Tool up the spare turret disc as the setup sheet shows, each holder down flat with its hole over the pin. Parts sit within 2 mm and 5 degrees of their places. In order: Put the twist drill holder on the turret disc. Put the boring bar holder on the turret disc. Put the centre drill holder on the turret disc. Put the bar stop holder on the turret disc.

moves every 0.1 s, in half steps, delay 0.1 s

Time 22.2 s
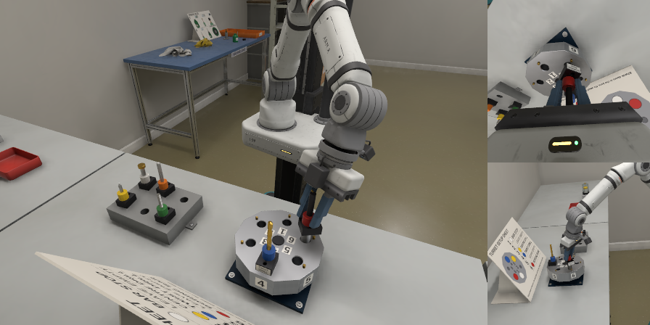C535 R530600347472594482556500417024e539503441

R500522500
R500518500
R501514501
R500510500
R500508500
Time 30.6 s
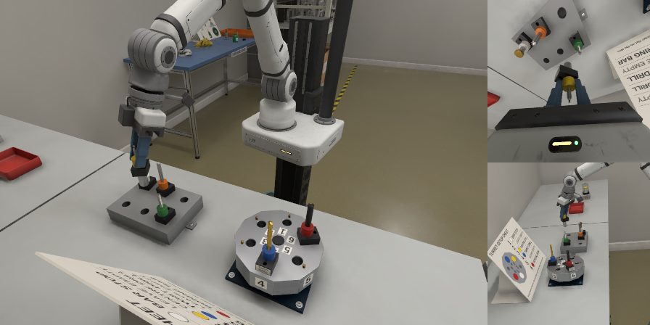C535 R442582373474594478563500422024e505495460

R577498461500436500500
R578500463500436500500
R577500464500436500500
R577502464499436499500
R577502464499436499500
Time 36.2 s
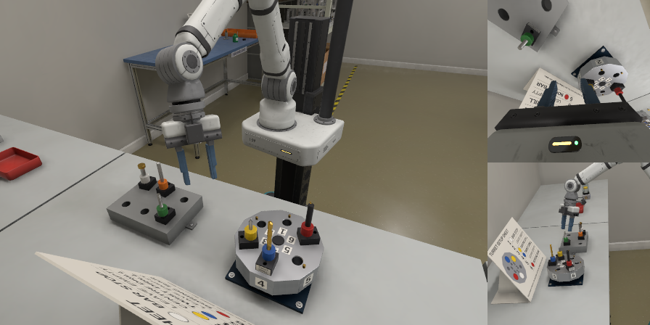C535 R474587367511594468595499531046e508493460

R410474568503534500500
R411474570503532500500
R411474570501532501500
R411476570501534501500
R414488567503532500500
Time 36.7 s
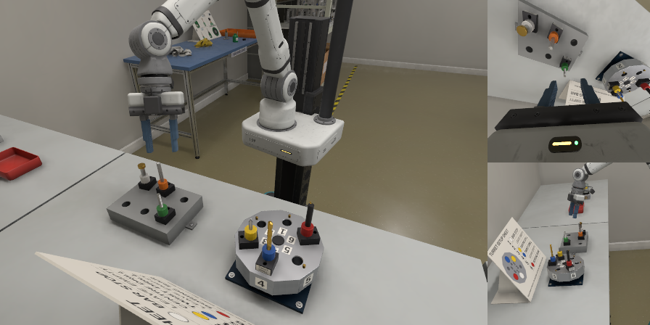C535 R452581384503595468600499504046e505489471

R421506560503530500500
R436544549501528501500
R451578536501524501500
R469604522500520500500
R481610513500514500500
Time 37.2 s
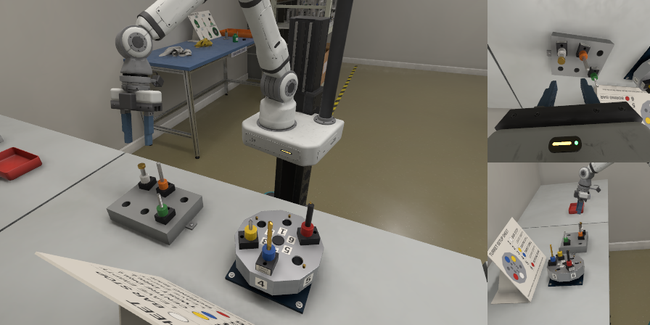C535 R431587401493595469597499474046e498491474

R493594507501508501500
R497570503
R500542500
R500518500
R501506501
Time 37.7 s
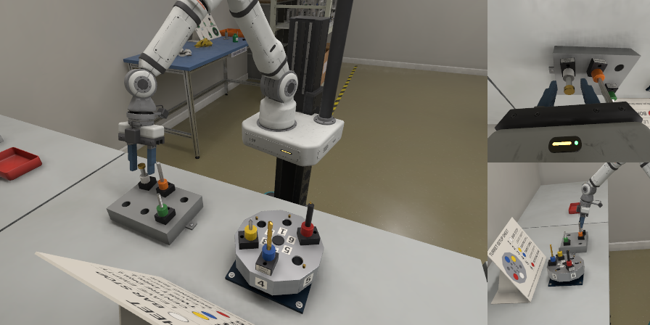C535 R429609402491595471594499467046e491496468

hold
hold
hold
R501504499500500500497
R501512499
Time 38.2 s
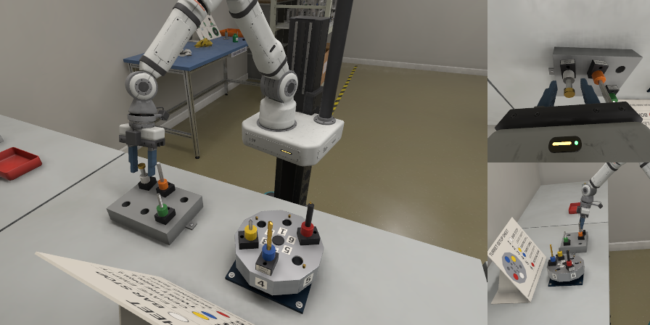C535 R429610403490595471594499467046e490497468

R500520500
R500524500500502500493
R500522500
R500514500
R500506500
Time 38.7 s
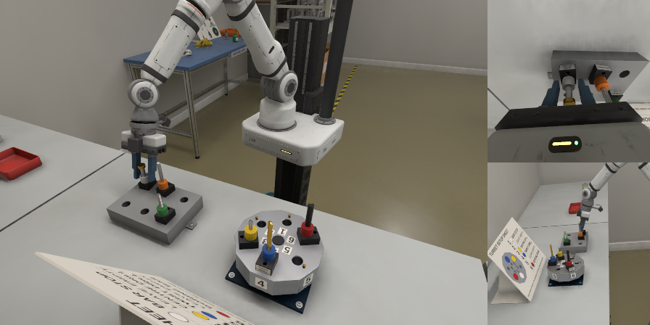C535 R429615402490595471594499466036e488498466

hold
hold
R500498500500500500464
hold
hold
hold
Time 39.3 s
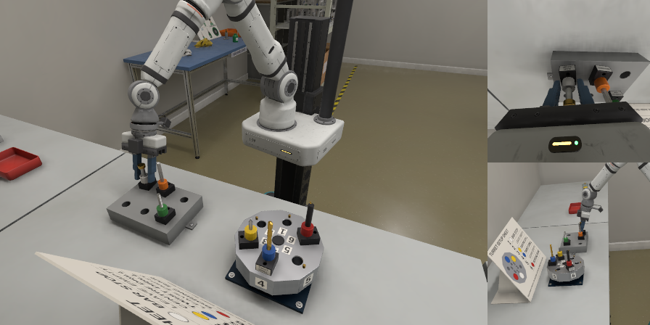C535 R429616402490595471594499466033e488499466

hold
hold
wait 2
R500490500
R500476500
R500456500
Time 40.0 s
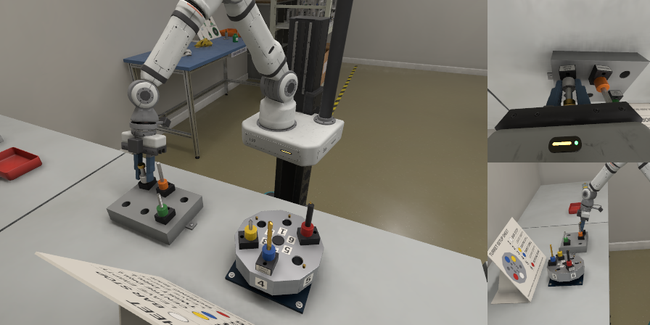C535 R429615402490595471594499466024e488499466

R501442501
R501422501
R501408501
R507396499
R518396493
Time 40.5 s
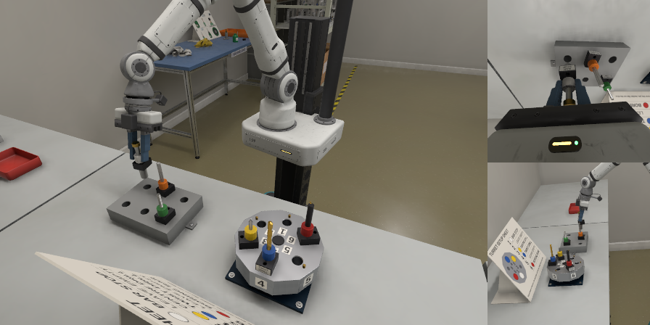C535 R429596402490595471594499466024e495493472

R541404482
R564422471500502500500
R584444463500504500500
R594464459
R597480456500504500500
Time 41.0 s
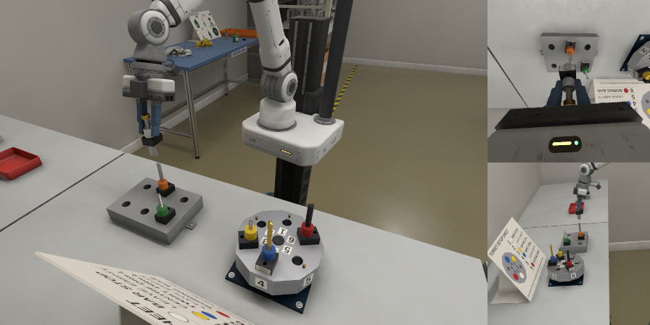C535 R444576395489595471594500465024e507487477

R598490455500504500500
R601498455499504499500
R601504455499504499500
R600510456500504500500
R598512455500504500500
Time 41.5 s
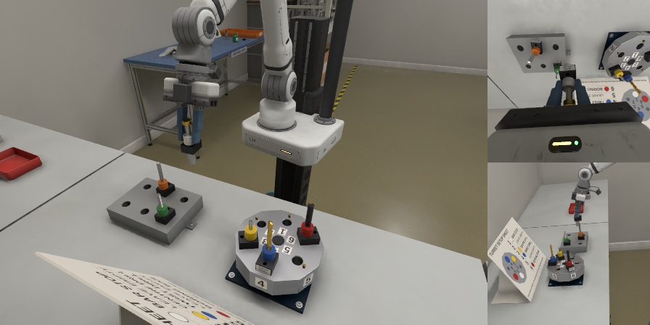C535 R471575383488595472592500461024e517485477

R598514455499504499500
R598516457499504499500
R598518457500504500500
R597518456500504500500
R597522456499504499500
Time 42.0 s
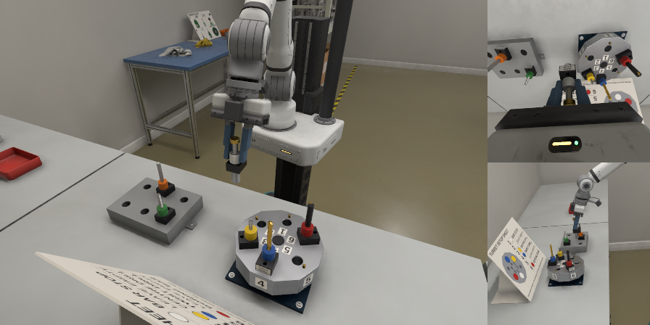C535 R494579372487595472591500458024e524486471

R597526456499504499500
R595534457
R587542460
R558548474
R530546488
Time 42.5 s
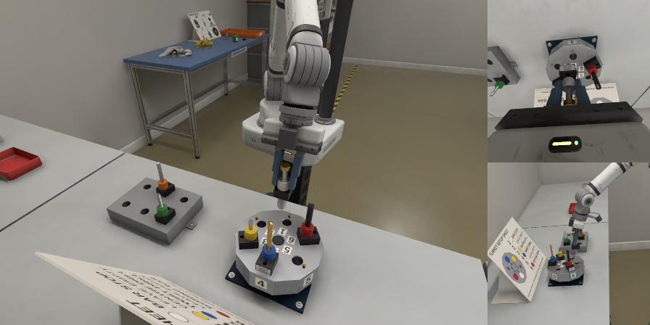C535 R521590359486595473589500455024e531490460

R509530497
R503514500
hold
R499500501
hold
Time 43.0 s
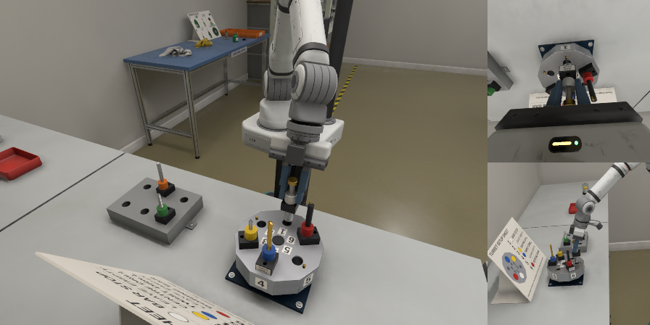C535 R523596358486595472589500455024e532493456

hold
hold
R499504501
R497512503
R497520503
R499522501
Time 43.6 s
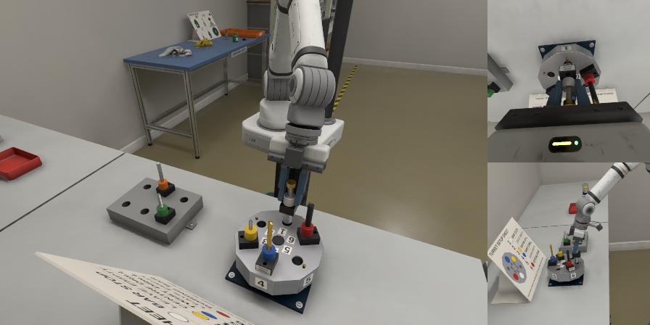C535 R523598359486595472589500455024e532493455

R500522500
R499524501
R499520501
R499518501
R500514500
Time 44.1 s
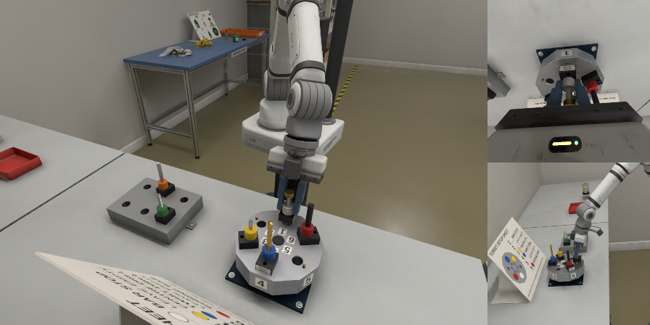C535 R523605359487595472589499455024e532495452

R500512500
R500510500
R499508501
R499504501
hold
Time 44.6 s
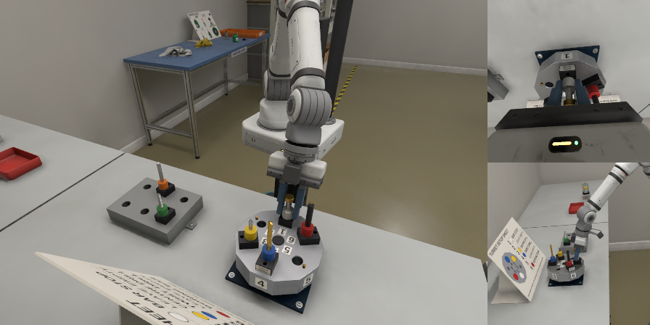C535 R523607359486595472589500455024e532496450

hold
R499506499501500499512
hold
hold
R500504500500500500500
R500500503
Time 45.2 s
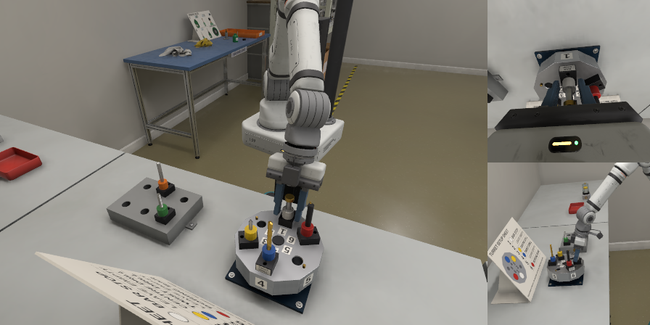C535 R522608359487595472589499455036e532496450

hold
hold
hold
hold
R500488500500500500510
R500472500500500500514
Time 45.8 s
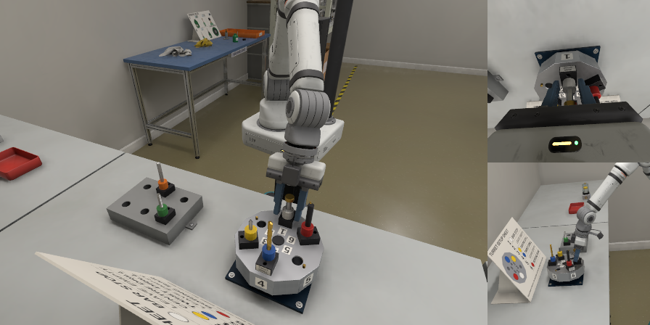C535 R522608359487595472589499455036e532496450

R501446501
R501424504
R501410521500494500500
R502406542499486501500
R505420568499482501500
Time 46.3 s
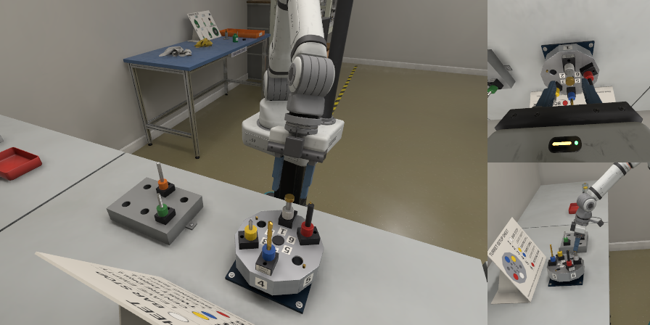C535 R523590362487595471591499458050e532491459

R507442585499482501500
R505464582500486500500
R503480569500492500500
R502492548501496501500
R502496528
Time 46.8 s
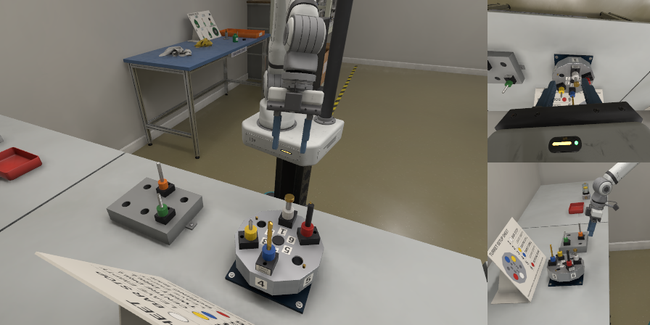C535 R524579380490594469595499469050e532482482

R501498513
hold
hold
hold
hold
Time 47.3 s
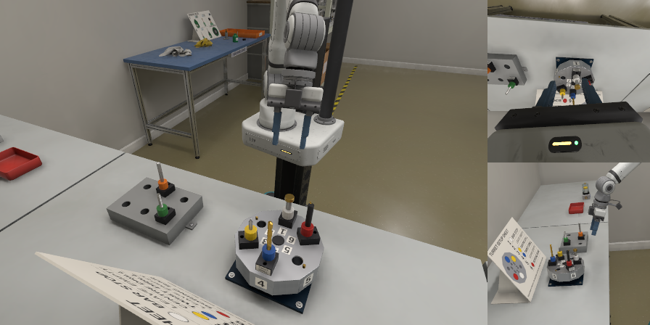C535 R524578384490595469595500470050e532481486

hold
hold
hold
hold
hold
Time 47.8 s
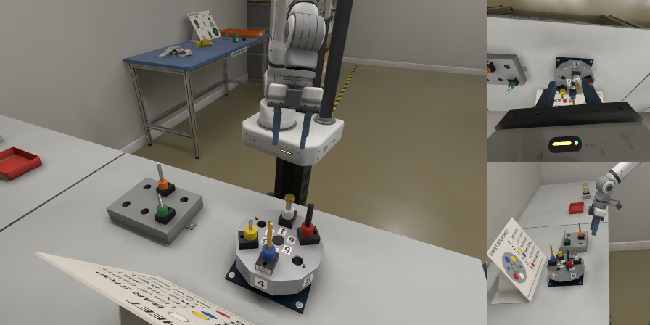C535 R524578384490595469595500470050e532481486

done
